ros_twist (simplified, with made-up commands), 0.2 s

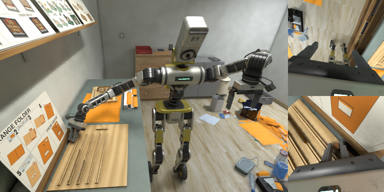R 248 -735 872, 55 -34 -76, -53 -85 -1, 24. L 464 155 1226, 0 0 -100, 0 -100 0, 110. Base. Camera 1030 -352 1603, -87 9 -48, 9 100 2

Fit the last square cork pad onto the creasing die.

right_twist: {linear: {x: 0.000, y: 0.000, z: 0.000}, angular: {x: 0.00, y: 0.00, z: 0.00}}
right_gripper: {position: 0.000}
left_twist: {linear: {x: 0.000, y: 0.000, z: 0.000}, angular: {x: 0.00, y: 0.00, z: 0.00}}
left_gripper: {position: 0.110}
cmd_vel: {linear: {x: 0.000, y: 0.000}, angular: {z: 0.00}}
